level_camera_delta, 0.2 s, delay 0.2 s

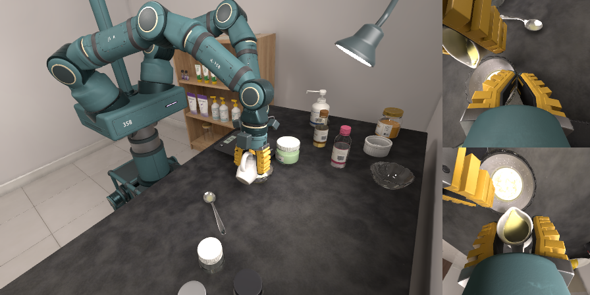R 48 374 498, -11 98 -14, 78 -1 -63, 47. L 34 420 569, -29 63 -73, -72 36 59, 1. Camera 459, -5 52 85, 100 10 0

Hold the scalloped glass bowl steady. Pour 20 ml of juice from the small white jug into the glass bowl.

R501500502486500511490 L500501500500500500499
